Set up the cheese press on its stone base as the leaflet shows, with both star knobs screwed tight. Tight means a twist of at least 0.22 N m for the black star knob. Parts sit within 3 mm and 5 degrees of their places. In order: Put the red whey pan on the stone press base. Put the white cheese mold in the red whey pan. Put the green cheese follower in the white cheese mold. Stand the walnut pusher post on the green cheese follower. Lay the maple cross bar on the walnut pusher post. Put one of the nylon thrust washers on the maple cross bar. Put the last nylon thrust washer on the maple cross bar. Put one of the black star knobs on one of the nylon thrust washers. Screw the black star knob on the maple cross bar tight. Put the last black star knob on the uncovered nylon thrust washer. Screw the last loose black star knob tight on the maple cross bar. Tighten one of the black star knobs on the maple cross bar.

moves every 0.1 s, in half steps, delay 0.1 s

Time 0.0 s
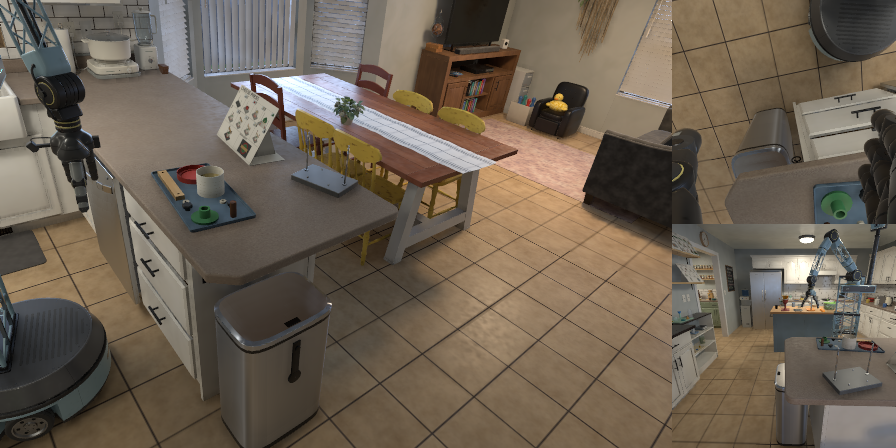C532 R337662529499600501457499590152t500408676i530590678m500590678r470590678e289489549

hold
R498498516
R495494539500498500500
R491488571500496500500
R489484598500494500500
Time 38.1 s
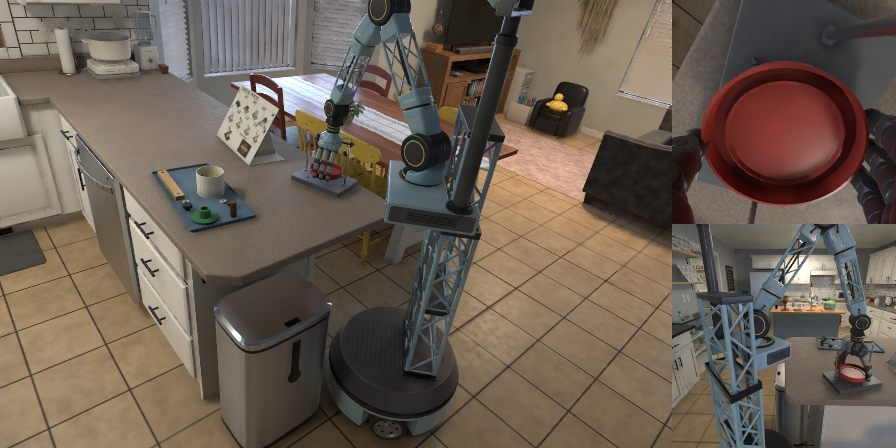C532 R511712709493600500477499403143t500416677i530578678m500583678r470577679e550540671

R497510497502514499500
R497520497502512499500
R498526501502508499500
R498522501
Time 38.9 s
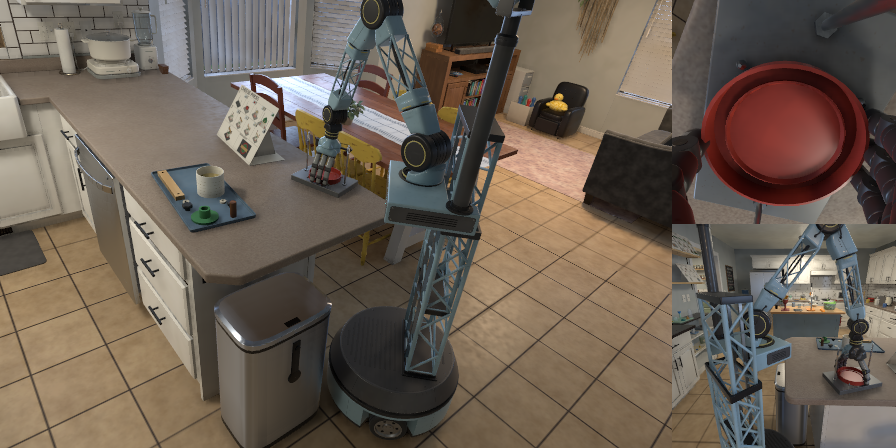C532 R510718709494600502468500405143t500417677i530579678m500583678r470577679e545543673

R499502498t500515503i500491502m500487503r500494501
Rt500505501i500497501m500496501r500498500
Rt500500501i500501500m500501500r500501500
Rt500500501
Rt500500501i500502500m500501500r500501500
R500500500502502499500m500501500r500501500
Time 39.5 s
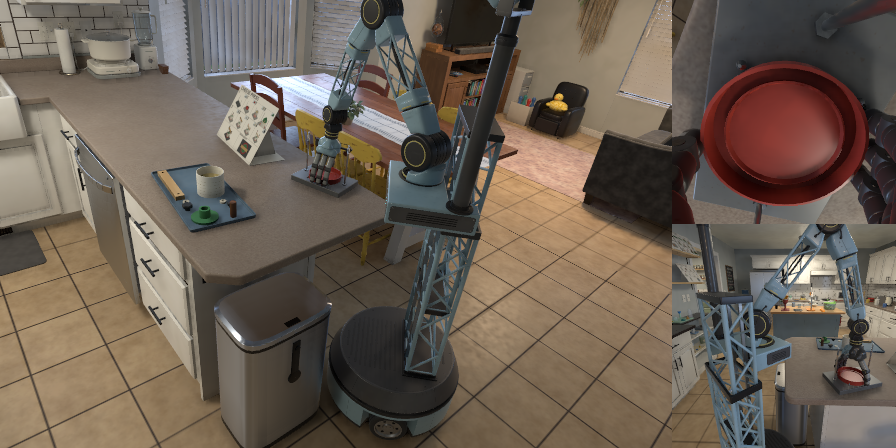C532 R510718709494600502468500405148t500414676i530580678m500585677r470578679e545543673

R500496500t500498500i500504500m500503500r500503500e493498488
R500488500t500496500i500504501m500506500r500508500e500492485
R502470499500500500500t500493500i500509500m500505501r500510500e512482478
R498452496t500495500m500502501e522472465
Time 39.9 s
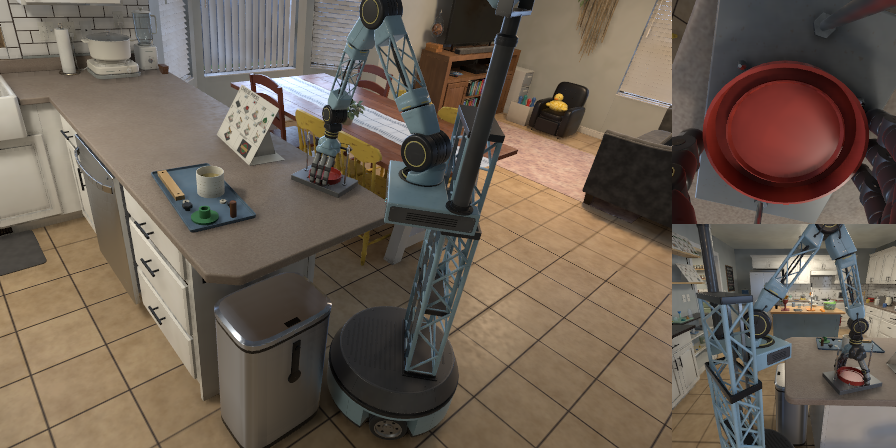C532 R510717709494600503468501405152t500412676i530584678m500589677r470583679e544542671

R486432486e526464444
R470420474t500501500r500501500e527460428
R444436448e506472430
R420464427499498498500e479488439
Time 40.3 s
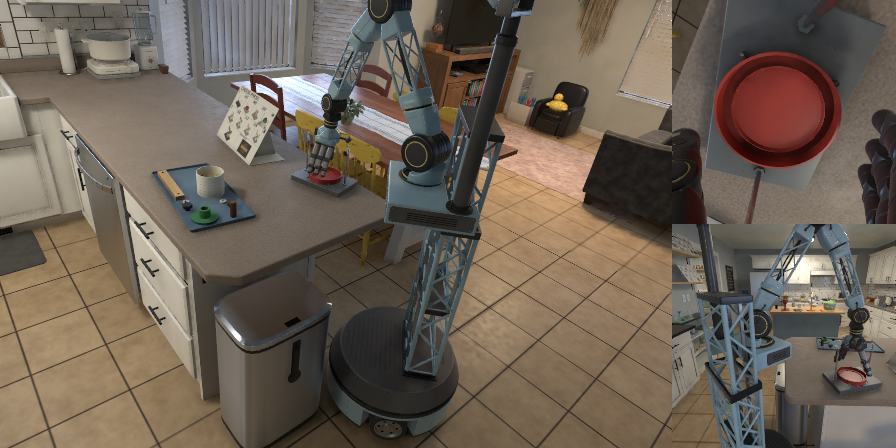C532 R507704706494600503468501405152t500407676i530591678m500591678r470590679e550535659

R406484420e463500448
R402490420499496498500e459506454
R403488423497496499500e457510459
R400488427497498499500e456512462
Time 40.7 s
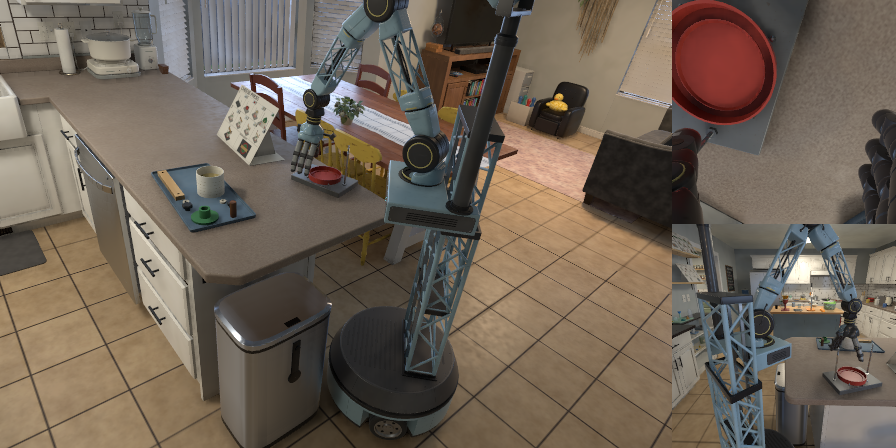C532 R488698690495600503469501405152t500407676i530591678m500591678r470591678e544534647

R395490431499498498500
R395490435499496498500
R391488441
R388488449498496501500
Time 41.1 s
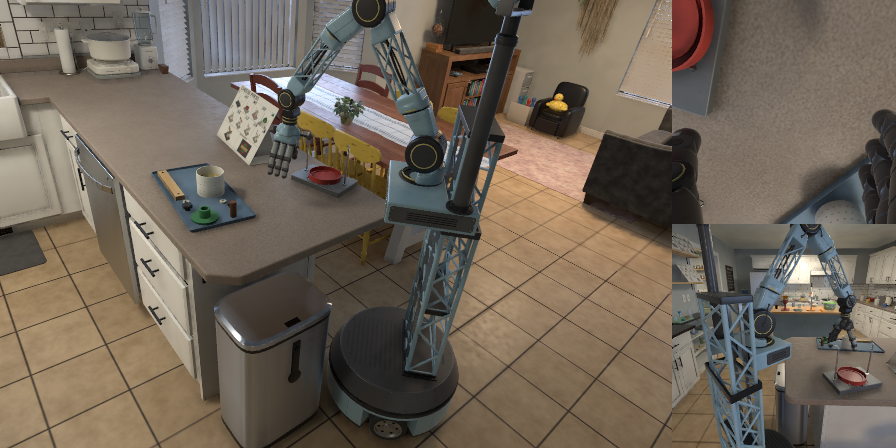C532 R466695675497600502471501404152t500407676i530591678m500591678r470591678e533537639

R385488457497496499500
R384488466
R382488476500498500500
R379488485500496500500e435552490
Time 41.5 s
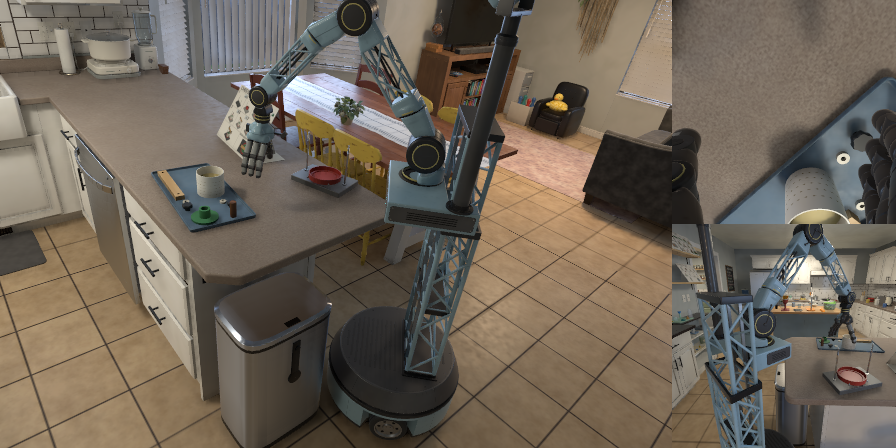C532 R441693665499600501473500404152t500407676i530591678m500591678r470591678e521544635

R376490493
R376492498500498500500
R377492501500498500500
R383498501
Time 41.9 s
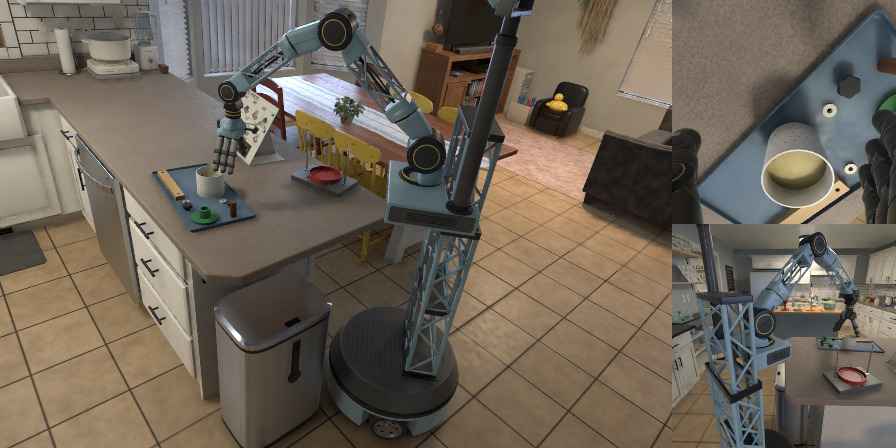C532 R414690663500600501475501403152t500407676i530591678m500591678r470591678e506557634

R407520500499498503500
R435540501
R468540502
R490528502501500502500
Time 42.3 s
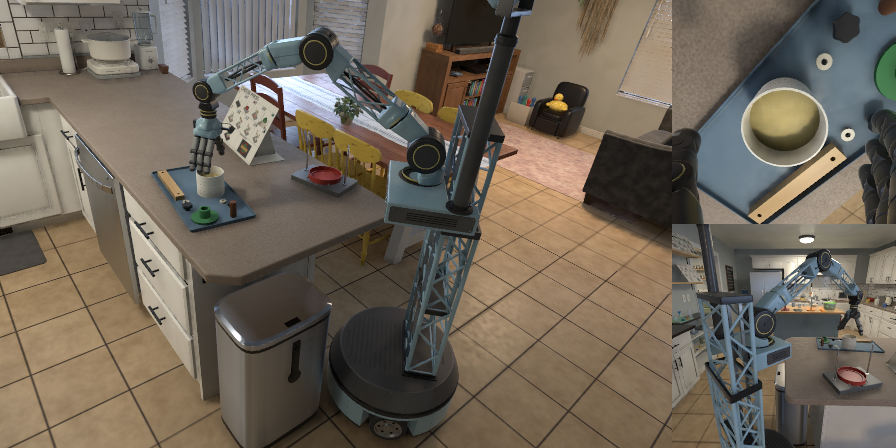C532 R393694663501600500476500403152t500407676i530591678m500591678r470591678e493574636

R500512500
hold
hold
hold
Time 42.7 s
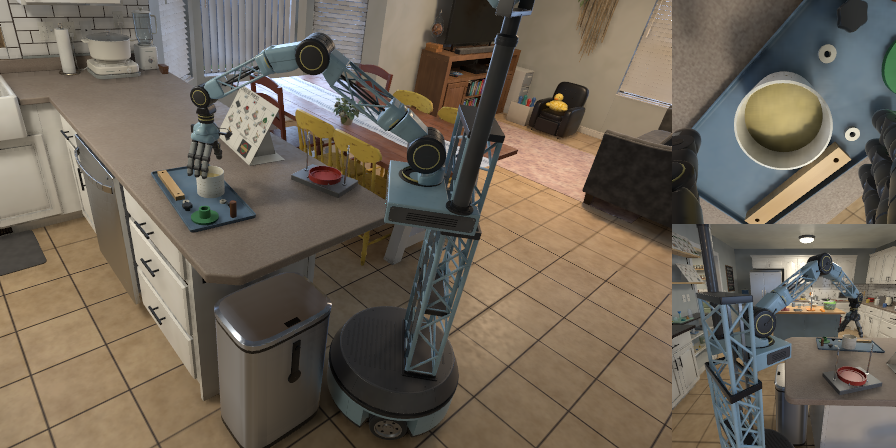C532 R391698663500600500476500403152t500407676i530591678m500591678r470591678e491576637

R503518501t500503500i500496500m500496500r500496500
R503538503t500507500i500493500m500492500r500493500
R503550503t500510500i500490500m500490500r500491500e486522497
R501550502t500510499i500490499m500490499r500490499
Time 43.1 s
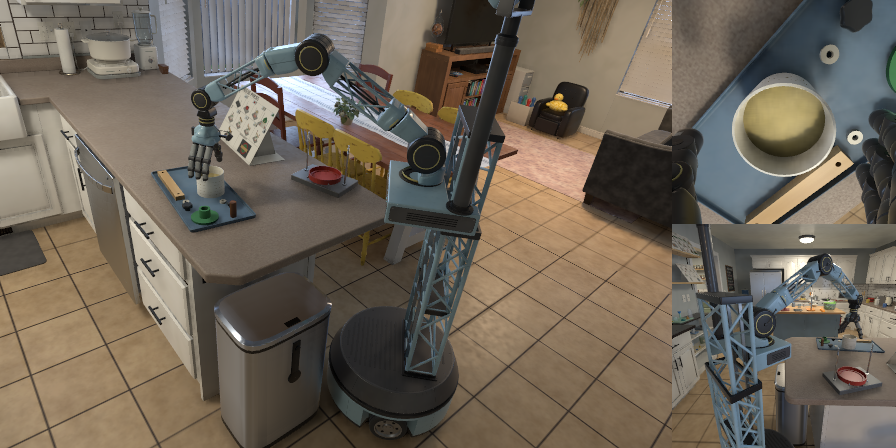C532 R392702663500600500476500403152t500411677i530586678m500586678r470586679e491578637

R501540497t500509499i500490499m500490499r500490499
R500524500t500508499i500496500m500496500r500491499
Rt500507500i500496500m500496500r500497500
R500502500t500501500
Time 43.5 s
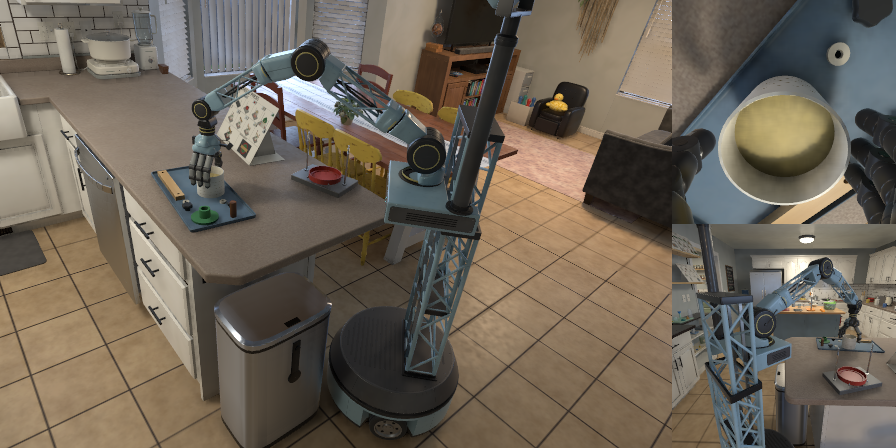C532 R392710663500600500476500403128t500423676i530575678m500574678r470573678e488582637

Rt500500502i500494501m500494501r500497501
Rt500497500i500498500m500498500r500499500
Rt500502500r500498500
Ri500499500m500499500
Rt500501499
Rt500503499i500495500m500495500r500497500
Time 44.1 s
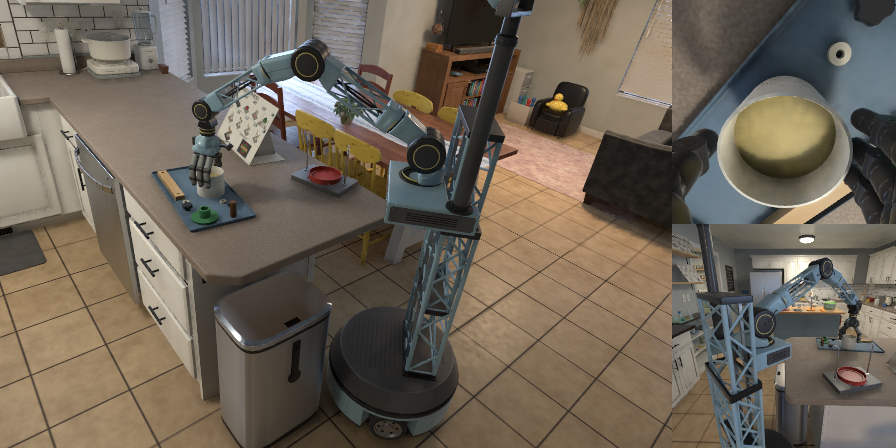C532 R392711663500600500476500403121t500426676i530570678m500570678r470571678e488582637

Rt500506500i500492500m500492500r500493500
Rt500509500i500490500m500490500r500490500
Rt500511500i500489500m500489500r500489500
Rt500509500i500489500m500501500r500489500
Rt500499500i500499500m500499500r500497500
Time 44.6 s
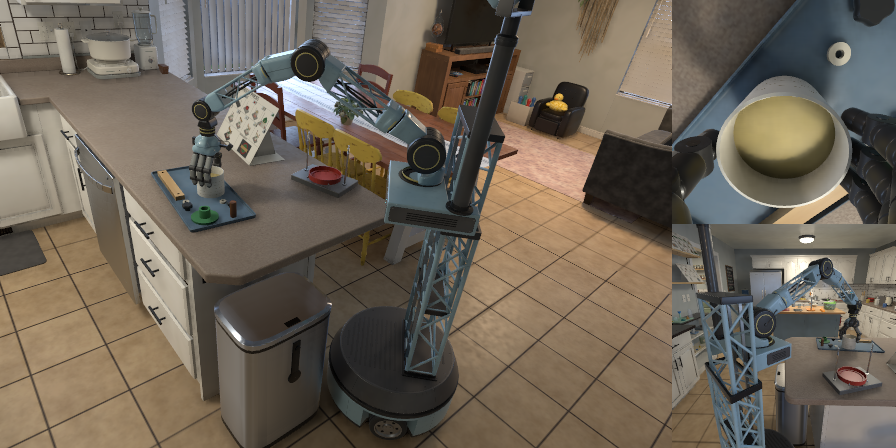C532 R392711663500600500476500403106t500433676i530560678m500563678r470561678e488582637

Rt500504501i500499500m500494500r500499500
Rt500512501i500494500m500488500r500497500
R500494500t500519501i500491500m500487501r500493500
R502484499i500491500r500494500
R504462500t500521499i500486499m500481500r500490499
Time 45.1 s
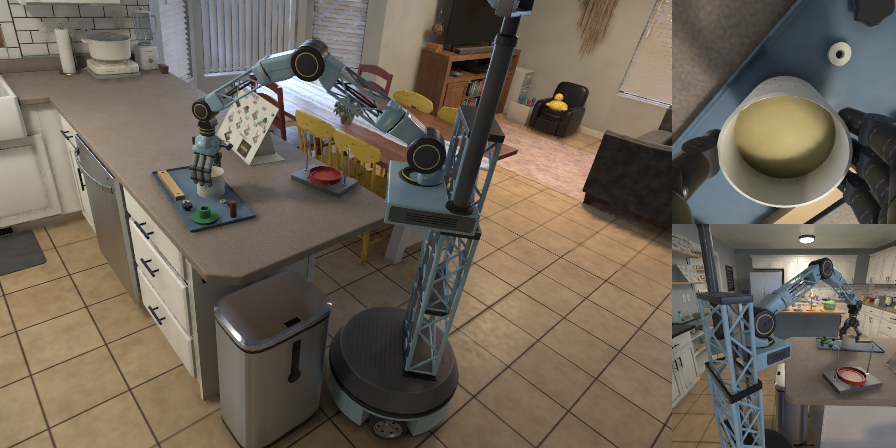C532 R392710663500600500476500403104t500436677i530557678m500563678r470555678e488582637

R511440500
R535426501
R565420499
R593438500
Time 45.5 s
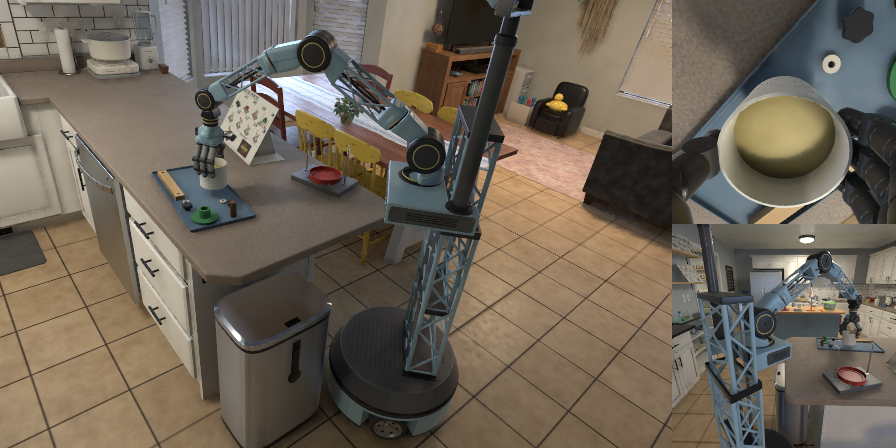C532 R397699663500600500476500403103t500436676i530557678m500563678r470554678e493574636

R613464501
R621486504e569426493
R622490506e567434494
R623492510e565440501
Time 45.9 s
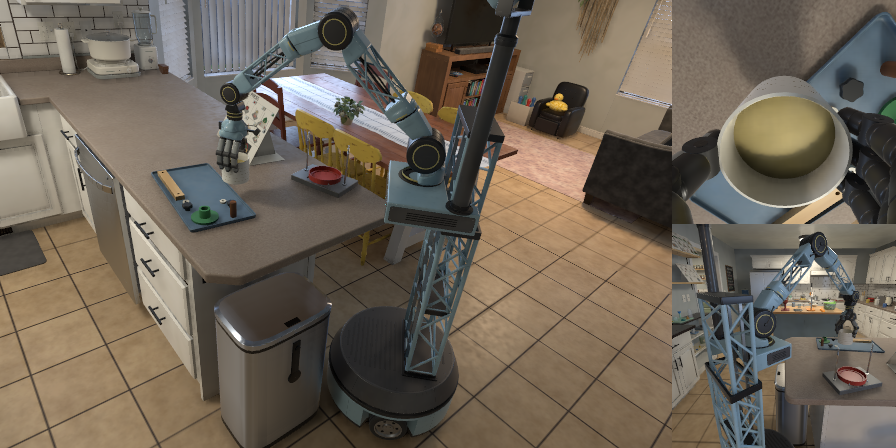C532 R421692664499600500476500403103t500436676i530557678m500563678r470554678e509555635

R621492515e565446505
R620494522e565452505
R617494527
R616492534
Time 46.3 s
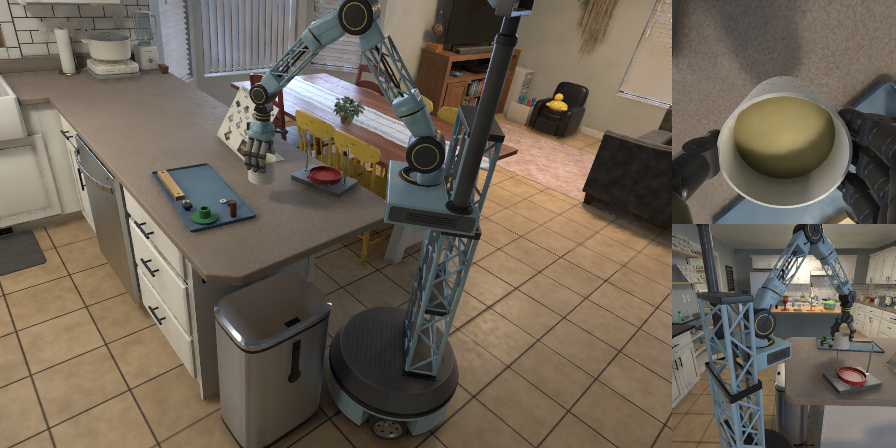C532 R448692667499600500476500403103t500436676i530557678m500563678r470554678e524543636

R615492541
R610492552
R604494558
R599494567
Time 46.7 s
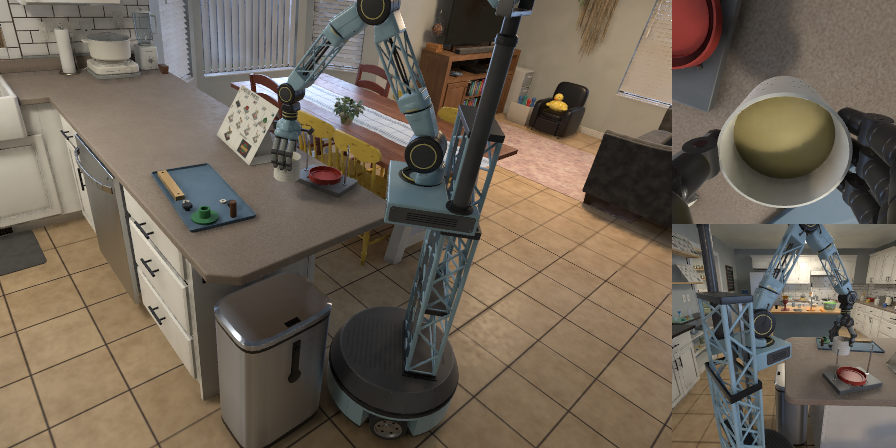C532 R472691677499600500476500403103t500436676i530557678m500563678r470554678e538535639

R596494575
R594492580
R590492582
R588498582
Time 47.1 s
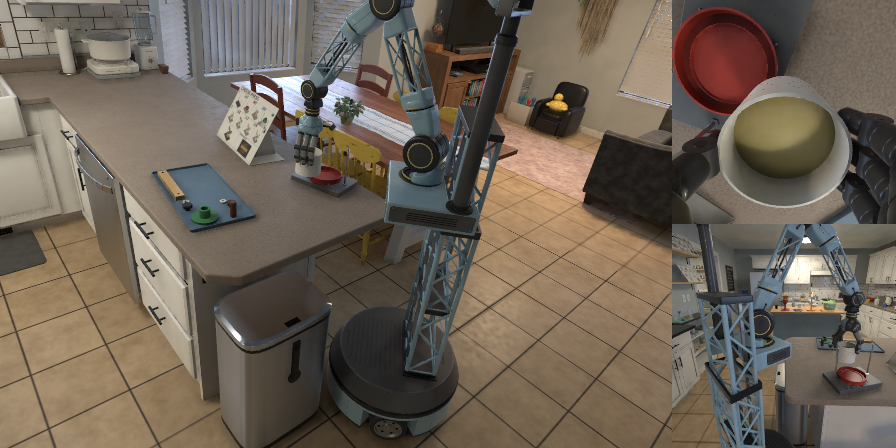C532 R493690693499600500476500403103t500436676i530556678m500563678r470554678e549531646

R582506577501500497500e516502528
R563520558
R539534536
R518532516
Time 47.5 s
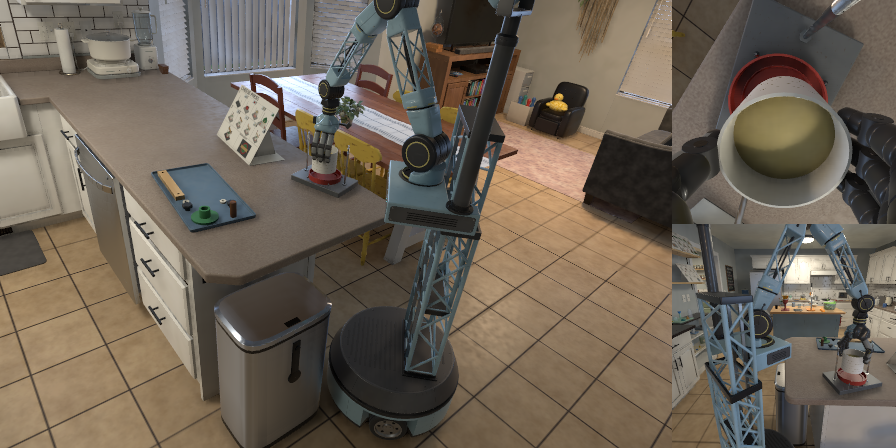C532 R509694708500600500476499403103t500436676i530556678m500563678r470554678e553531653

R504518505
R499506498
hold
R500496500
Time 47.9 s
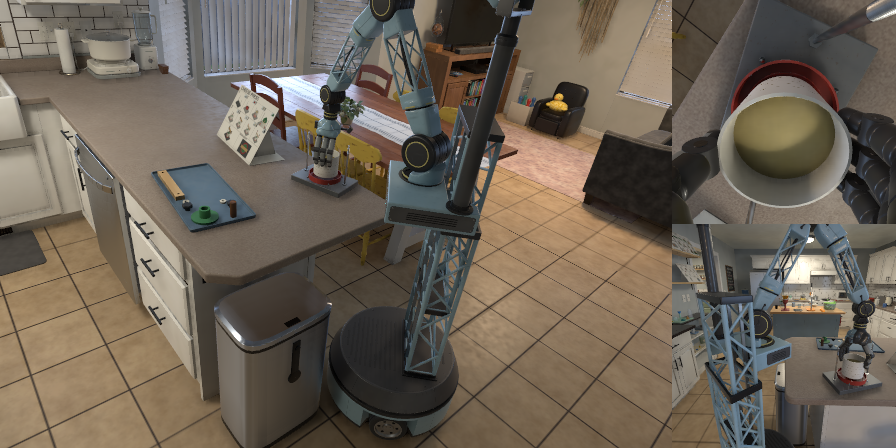C532 R510698709500600500476500403103t500436676i530556678m500563678r470554678e550534657

hold
hold
hold
R500500500
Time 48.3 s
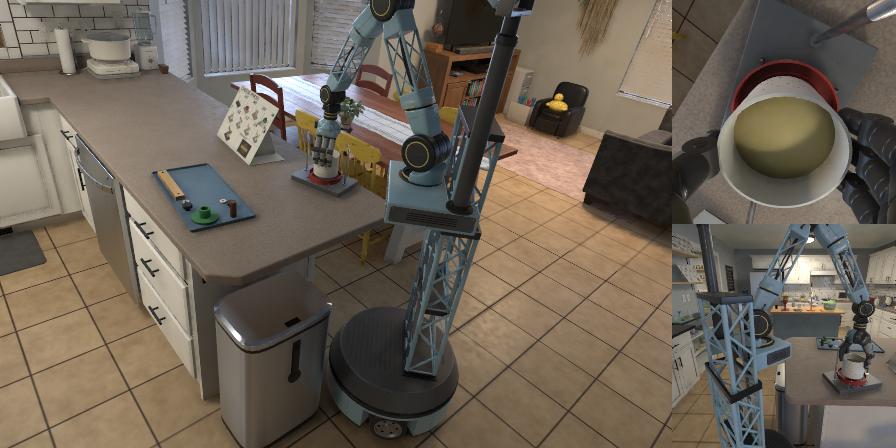C532 R510698709500600500476500403103t500436676i530556678m500563678r470554678e550534657

R502506499498500501500
R501514497
R500520500499500503500
R499518498
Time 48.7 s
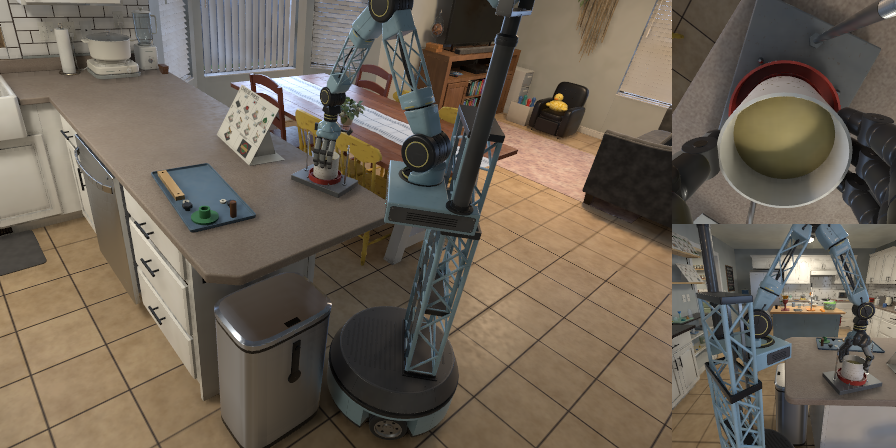C532 R510701709499600499476499403104t500436676i530556678m500563678r470554678e550535659

R500510500
R502502499
hold
hold
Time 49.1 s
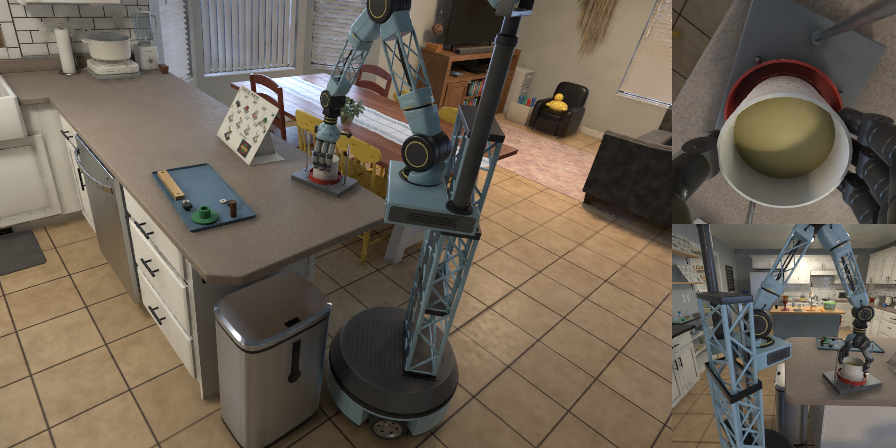C532 R510703709499600499476499403104t500436676i530556678m500563678r470554678e548536661

R500502500t500518500i500494500m500482500r500494500
Rt500511502i500500502m500489501r500501501
Rt500496504i500523501m500503503r500531500
Rt500479502i500543495m500514503r500552491
Rt500475500i500554484m500525500r500559480
Ri500541482m500522498r500537483
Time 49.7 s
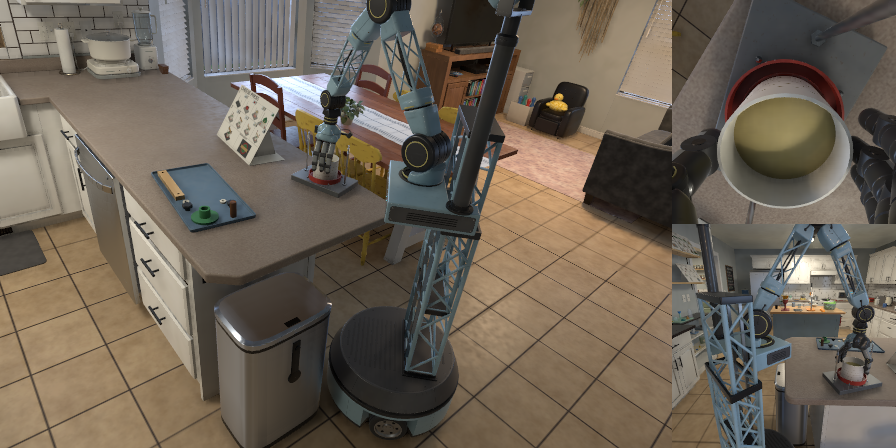C532 R510704709499600499476499403125t500424679i530588677m500573681r470593676e548536661

Rt500490498m500513497r500522486
Rt500495499i500513490r500510493
Rt500496498
Rt500499499m500499500
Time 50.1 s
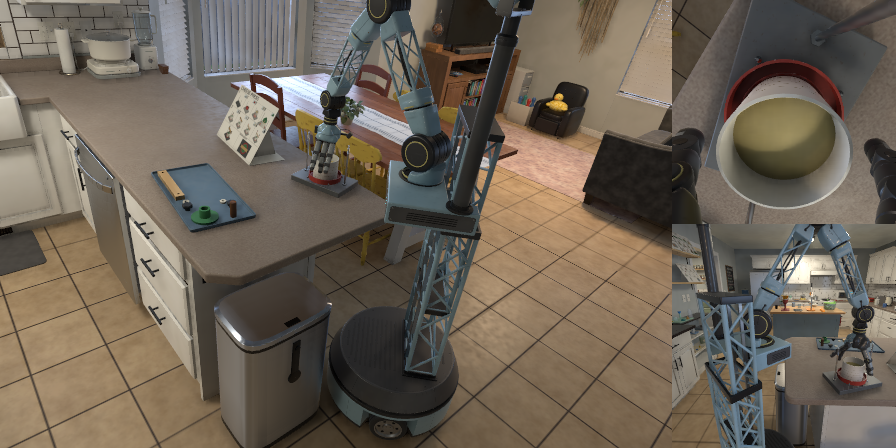C532 R510704709499600499476499403152t500409677i530621660m500590678r470624657e548536661

R502494499t500504499m500495500
R500486500t500507500i500501499m500492500
R499468498t500510500m500490500
R496450495t500510500m500490500
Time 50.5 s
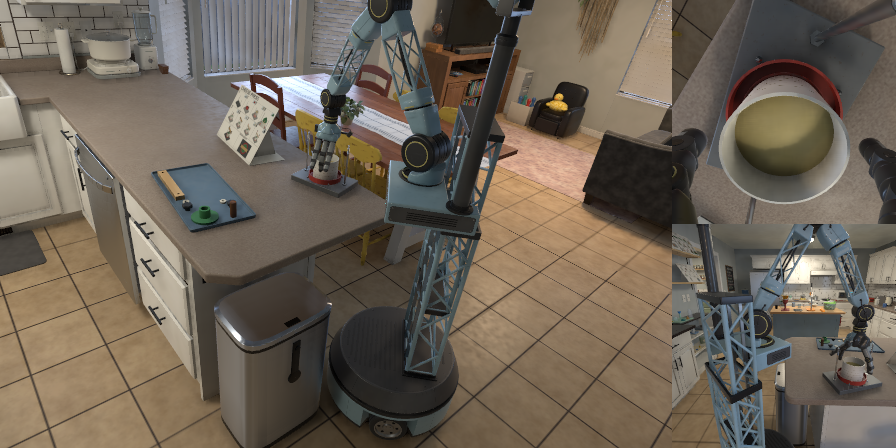C532 R510701709499600499476499403145t500414676i530624657m500583678r470623658e549535660

R482428484t500509499m500490499
R465416467t500507499m500490499
R438430445t500506500m500490500
R418456428t500506500m500489500
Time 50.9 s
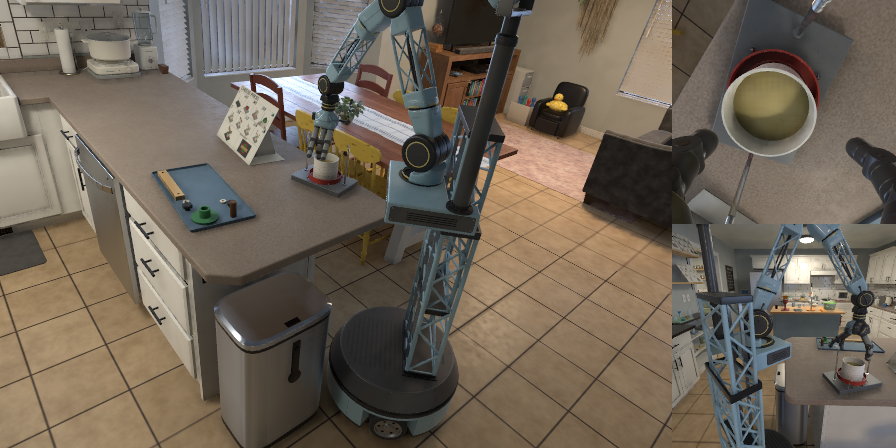C532 R504686704498600500476499403122t500425676i530624657m500570678r470623658e556529650

R406486420t500507500m500489500
R403506417t500508500m500489500
R405516416t500508499m500489500
R405518416t500508499m500488500e444518474
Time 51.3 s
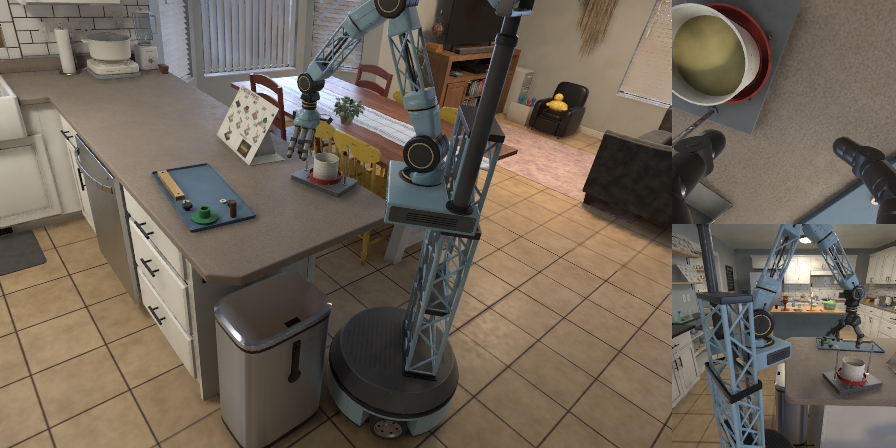C532 R484683686499600500476500403101t500432676i530624657m500557678r470623658e552529643

R406518415t500509500m500488500
R406518415t500509500m500488500
R407520417t500510500m500495500
R407520417t500509500m500495500
